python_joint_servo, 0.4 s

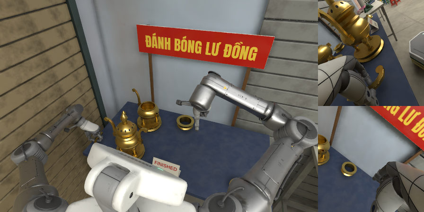R joints 75 69 -45 116 -113 102 -105, 568 -240 323, 0 0 -100, 94 -34 0, 72, tips 9 -9 133, 17 112 134, 6 46 86, -11 43 78. L joints 56 52 -49 63 109 -80 -80, 690 354 41, 0 0 -100, 6 100 0, 1, tips 18 -39 122, 19 -64 123, 7 -48 68, -11 -46 60. Torso joints 707. Base. Camera -103 -86 944, 78 3 -62, 2 -100 -3
right.servo_j([1.315, 1.209, -0.783, 2.021, -1.974, 1.779, -1.826])
right.gripper.move(0.072)
right.move_thumb(0.009, -0.009, 0.133)
right.move_index(0.017, 0.112, 0.134)
right.move_middle(0.006, 0.046, 0.086)
right.move_ring(-0.011, 0.043, 0.078)
left.servo_j([0.973, 0.915, -0.851, 1.106, 1.911, -1.405, -1.396])
left.gripper.move(0.001)
left.move_thumb(0.018, -0.039, 0.122)
left.move_index(0.019, -0.064, 0.123)
left.move_middle(0.007, -0.048, 0.068)
left.move_ring(-0.011, -0.046, 0.060)
torso.move(0.707)
base.move(0.000, 0.000, 0.000)

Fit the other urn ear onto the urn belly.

right.servo_j([1.326, 1.198, -0.776, 2.051, -1.970, 1.779, -1.812])
right.gripper.move(0.067)
right.move_thumb(0.010, -0.004, 0.134)
right.move_index(0.016, 0.107, 0.136)
right.move_middle(0.007, 0.047, 0.081)
right.move_ring(-0.010, 0.044, 0.072)
left.servo_j([0.968, 0.946, -0.852, 1.161, 1.934, -1.402, -1.338])
left.gripper.move(0.000)
left.move_thumb(0.019, -0.049, 0.118)
left.move_index(0.020, -0.053, 0.118)
